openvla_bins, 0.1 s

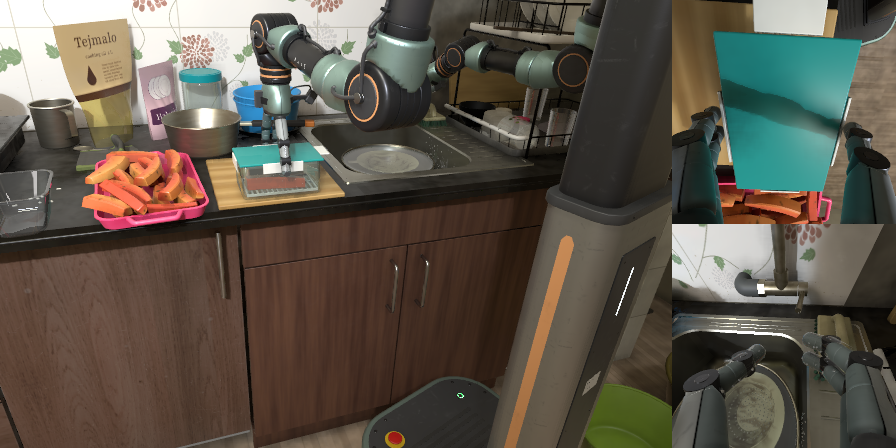R 229 -393 1431, -38 14 91, 90 -17 40, 40, tips 0 -29 145, 12 28 146, -12 28 146. L -119 -140 998, -3 89 46, 32 44 -84, 126, tips 0 75 146, 12 -74 147, -12 -74 147. Base. Camera 1238, 3 -89 -46

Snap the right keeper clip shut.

128 128 128 128 128 128 81 128 128 128 128 128 128 128 128 128 128 126 127 128 128 128 255 128 128 128 128 128 128 128 128 128 128 128 128
